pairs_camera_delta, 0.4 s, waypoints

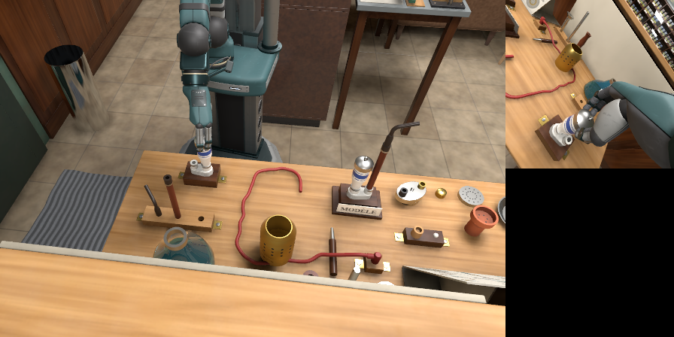R -126 -74 934, -11 65 75, 13 76 -64, 35, tips 15 21 124, 24 71 125, 6 70 125. Base. Camera 832, 1 -64 -77

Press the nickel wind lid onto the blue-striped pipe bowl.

position x=+0 y=+5 z=+7 rotation rx=+0.0 ry=+0.0 rz=-0.1 grip=-15 thumb thumb_x=+4 thumb_y=+36 thumb_z=-13 index index_x=-2 index_y=-20 index_z=-6 middle middle_x=+0 middle_y=-16 middle_z=-7 | base forward=+0 left=+0 turn_left=+0.0
